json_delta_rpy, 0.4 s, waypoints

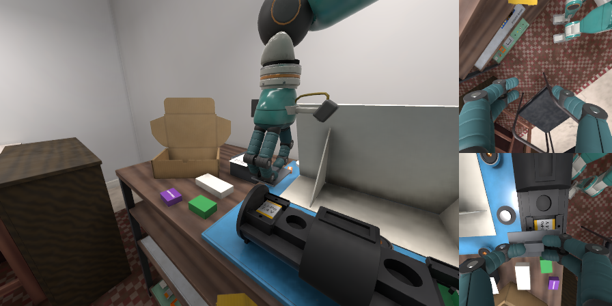R 446 -135 952, -1 -1 -100, -64 77 0, 22, tips 0 -22 129, 12 17 131, -12 16 130. L 359 260 985, -1 0 -100, -99 15 1, 53, tips 0 36 146, 12 -35 146, -12 -34 147. Base. Head -9 19. Camera 200 -15 1082, 93 -15 -32, -16 -99 0

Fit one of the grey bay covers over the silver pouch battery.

{"right": {"position": {"x": -27.0, "y": 4.9, "z": -39.3}, "rotation": {"roll": 0.0, "pitch": 0.5, "yaw": 0.3}, "grip": 0.06, "thumb": {"thumb_x": 0.0, "thumb_y": 4.2, "thumb_z": -1.4}, "index": {"index_x": 0.0, "index_y": -4.0, "index_z": -1.5}, "middle": {"middle_x": 0.0, "middle_y": -3.2, "middle_z": -1.3}}, "left": {"position": {"x": 0.2, "y": 0.0, "z": 0.0}, "thumb": {"thumb_x": 0.0, "thumb_y": -0.4, "thumb_z": 0.1}, "index": {"index_x": 0.0, "index_y": 0.5, "index_z": 0.1}, "middle": {"middle_x": 0.0, "middle_y": 0.1, "middle_z": 0.0}}, "base": {"forward": 0.0, "left": 0.1, "turn_left": 0.0}}
